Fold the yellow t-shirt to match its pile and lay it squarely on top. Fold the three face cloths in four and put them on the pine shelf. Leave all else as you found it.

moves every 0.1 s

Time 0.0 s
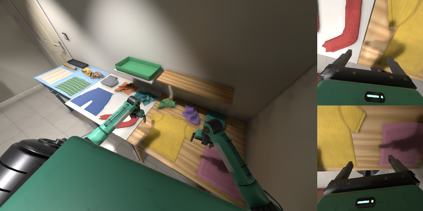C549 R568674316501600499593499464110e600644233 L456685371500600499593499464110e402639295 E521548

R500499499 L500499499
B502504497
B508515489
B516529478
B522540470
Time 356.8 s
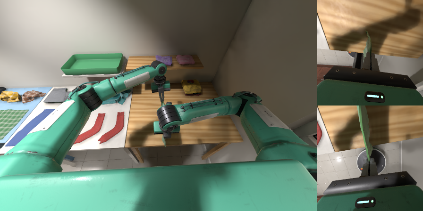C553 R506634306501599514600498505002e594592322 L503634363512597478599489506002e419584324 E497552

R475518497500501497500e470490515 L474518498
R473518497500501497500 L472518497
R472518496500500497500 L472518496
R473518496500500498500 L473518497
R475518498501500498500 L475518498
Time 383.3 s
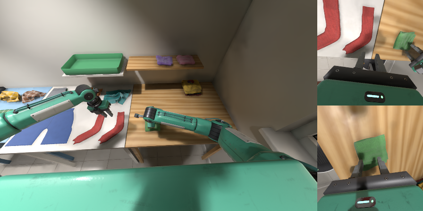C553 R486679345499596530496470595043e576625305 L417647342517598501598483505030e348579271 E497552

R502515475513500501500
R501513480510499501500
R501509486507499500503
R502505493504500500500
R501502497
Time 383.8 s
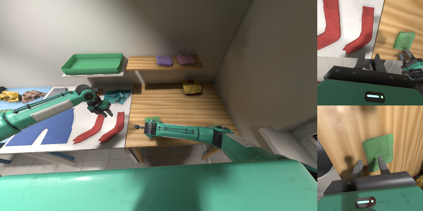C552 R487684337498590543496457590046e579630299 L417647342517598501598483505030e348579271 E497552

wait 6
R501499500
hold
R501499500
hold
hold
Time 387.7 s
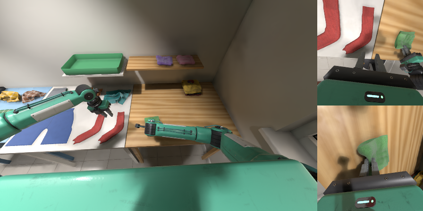C553 R486687347498586551496449586009e577630300 L417647342517598501598483505030e348579271 E497552

R500458515
R499459516499500500500
R498459518
R497459518
R497460517
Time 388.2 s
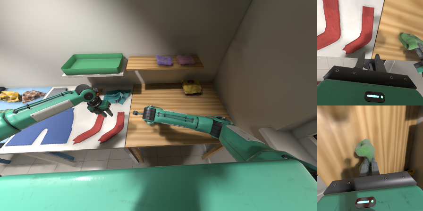C552 R485667355498587549496451587009e576622309 L417647342517598501598483505030e348579271 E497552

R498460516
R498459515502500500500
R497458514503500500500e494480516
R497458513504500500500e494480516
R497458512504500500500e493481515
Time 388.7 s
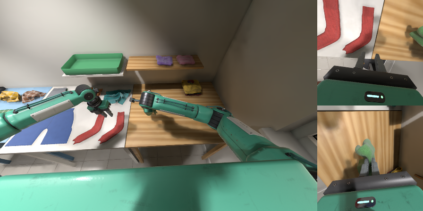C553 R483644364498585552496448585009e573612317 L417647342517598501598483505030e348579271 E497552

R497458511503500500500
R497457511503500500500
R497458510504500500500
R497457510504500501500
R497457510504500501500
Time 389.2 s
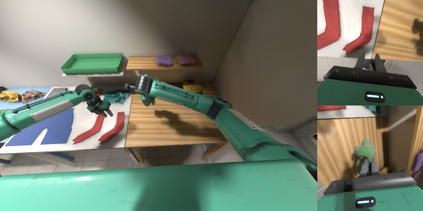C553 R481621371497582557496443582009e569602323 L417647342517598501598483505030e348579271 E497552

R496457510504500500500
R497458509504500500500
R497457509504500500500
R497457509504500500500
R497457509504500500500
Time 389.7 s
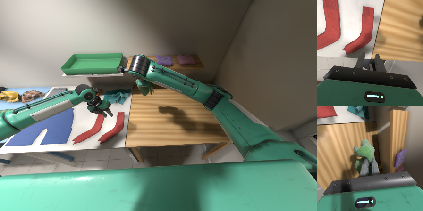C553 R478598376497578562496438578009e564590329 L417647342517598501598483505030e348579271 E497552

R498461508504500500500
R498464507504500501500
R499473505504500501500
R500480503
R501489501
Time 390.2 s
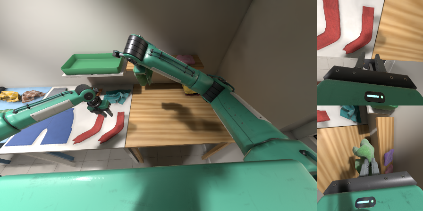C553 R477582380497575566496433575009e561581332 L417647342517598501598483505030e348579271 E497552

hold
hold
hold
hold
hold
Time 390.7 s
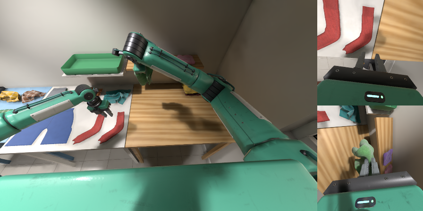C553 R477581380497575567496433574009e561580332 L417647342517598501598483505030e348579271 E497552

R502499498
hold
hold
hold
hold
B505501500
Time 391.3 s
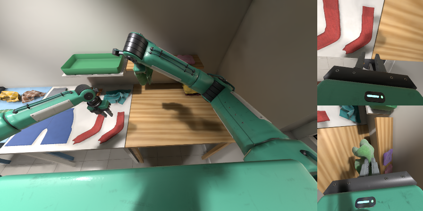C553 R477581380497575567496433575009e561580332 L417647342517598501598483505030e348579271 E497552

B516503500
B528505500
B538506500
B543507499
B543507499
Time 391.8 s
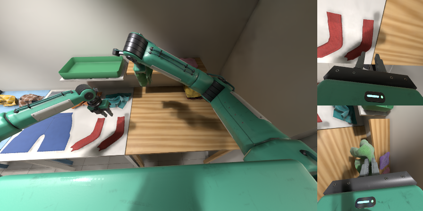C552 R477581381497575566496433575009e560581335 L417647343517598501598483505030e347579275 E497552

B537506499
B527504500
B514502500
R502496494
hold
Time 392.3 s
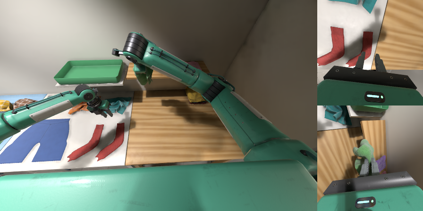C553 R477581379497575566496434575009e562580331 L417647341517598501598483505030e348579269 E497552

hold
hold
hold
hold
hold
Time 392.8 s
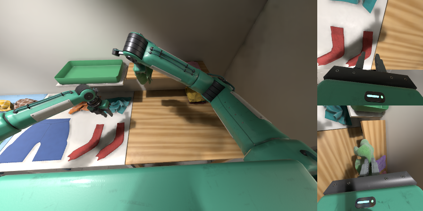C553 R477581380497575566496434575009e561580332 L417647342517598501598483505030e348579270 E497552

hold
hold
hold
hold
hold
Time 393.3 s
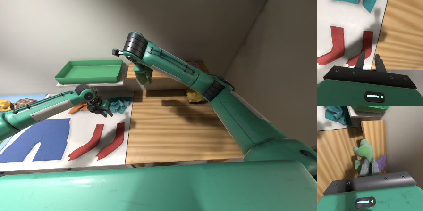C553 R477581380497575567496433574009e561580332 L417647342517598501598483505030e348579271 E497552

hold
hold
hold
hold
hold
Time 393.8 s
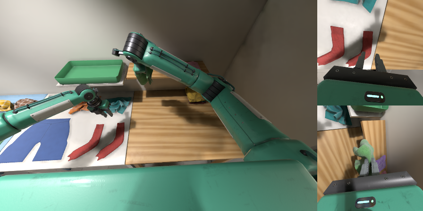C553 R477581380497575567496433574009e561580332 L417647342517598501598483505030e348579271 E497552

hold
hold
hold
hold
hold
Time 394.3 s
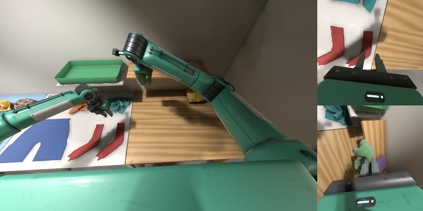C553 R477581380497575567496433574009e561580332 L417647342517598501598483505030e348579271 E497552

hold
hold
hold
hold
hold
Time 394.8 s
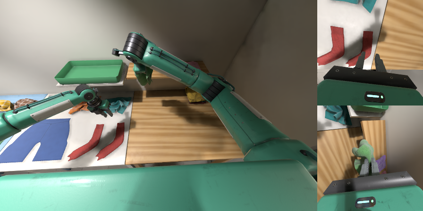C553 R477581380497575567496433574009e561580332 L417647342517598501598483505030e348579271 E497552

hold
R501497507501500500500
R502494516502500500500
R502491525504500500500
R502489532505500501500
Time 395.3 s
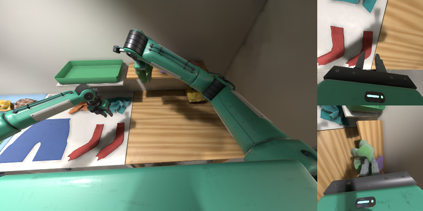C553 R477580385497574568496432574009e561578333 L417647342517598501598483505030e348579271 E497552

R502489534506500501500
R503491534506500501500
R503493533505499500500
R502493533505499500500 L501499499
R502495533505500501500
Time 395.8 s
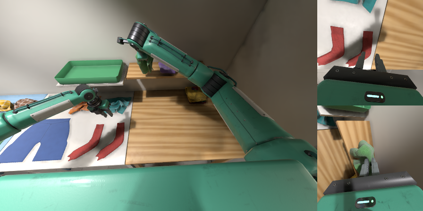C553 R478576404496568573496426568009e559574334 L417647342517598501598483505030e348579271 E497552

R502497532505500501500
R503498535505500500500
R502500536504500500500
R502501537503500501500
R502501537503500501500
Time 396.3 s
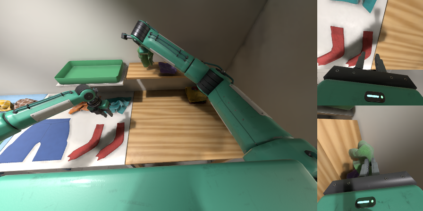C553 R478576426496562578497422562009e554570334 L417647342517598501598483505030e348579271 E497552

R502502535504500500500
R502503532504500500500
R502503525504500501500
R502504519
R502505512502500500500
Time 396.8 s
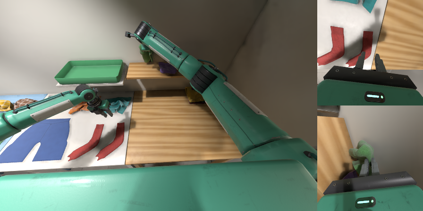C553 R479578442496559581497419558009e546567334 L417647342517598501598483505030e348579271 E497552

R502506505502500500500
R501509501
R501512500
R501514499
R501513498
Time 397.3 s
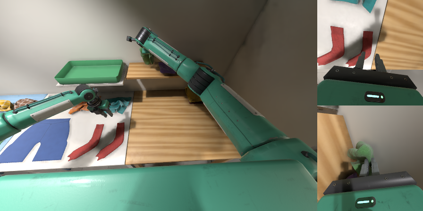C553 R479584444496558582497418557009e545570333 L417647342517598501598483505030e348579271 E497552

R501509498
R502507496
R502505489e507504500
R503503485
R503500489
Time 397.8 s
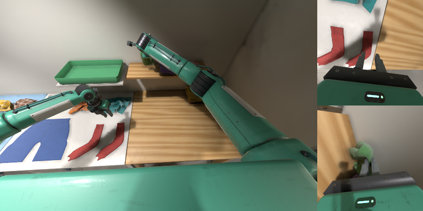C553 R479588442496557582497418557009e549573333 L417647342517598501598483505030e348579271 E497552

hold
R501499498
hold
hold
R502501490
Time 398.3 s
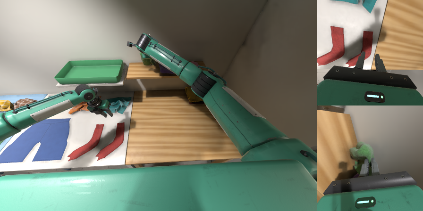C553 R479589440496557582497418557009e549573333 L417647342517598501598483505030e348579271 E497552

R503503481
R503505479
R502506482
R501508483
R501510483
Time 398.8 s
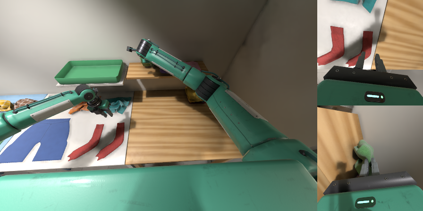C553 R479592431496557582497418557009e555579332 L417647342517598501598483505030e348579271 E497552

R501510485
R502511486
R501512487
R501513488
R500514488
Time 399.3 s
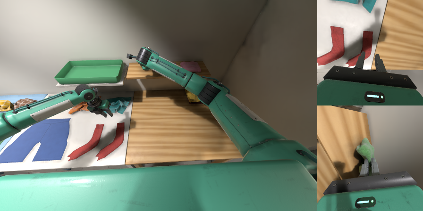C553 R479599424496557582497418557009e559585331 L417647342517598501598483505030e348579271 E497552

R499513489
R498511491
R497509491
R494507492500499500500
R491507493499499500500
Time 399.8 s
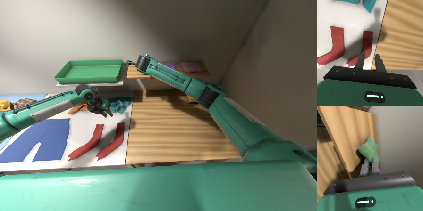C553 R477605420496557582497418557009e559589329 L417647342517598501598483505030e348579271 E497552

R490506493
R490505493
R491505494500500500500
R492505494499500500500
R492504494
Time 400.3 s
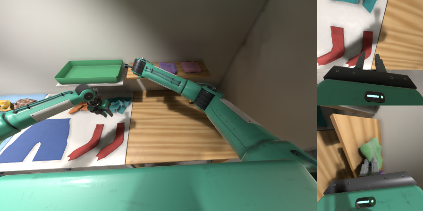C553 R471609417496559581496419559009e555590329 L417647342517598501598483505030e348579271 E497552

R492504495
R492504495499500500500
R493503495
R494502495499500501500
R496502496499500500500
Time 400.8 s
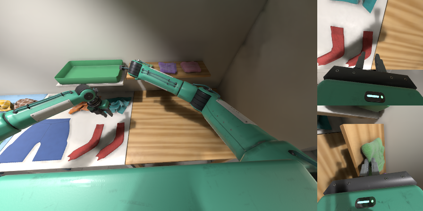C553 R467612415496560580497420560009e551591328 L417647342517598501598483505030e348579271 E497552

R497501497499500500500
R498500497
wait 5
R501498499
hold
hold
